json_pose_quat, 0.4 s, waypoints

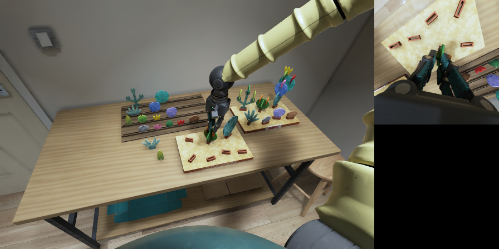R 607 -321 138, 1 0 -100, 80 61 1, 14. Base. Camera 126 -28 701, 66 -23 -71, -33 -94 0
{"arm": {"position": [0.607, -0.321, 0.138], "rotation": [0.001, 0.444, 0.896, 0.003], "gripper": 0.014}, "base": [0.000, 0.000, 0.000]}

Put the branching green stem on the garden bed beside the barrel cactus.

{"arm": {"position": [0.669, -0.273, 0.163], "rotation": [-0.002, 0.486, 0.874, 0.000], "gripper": 0.019}}
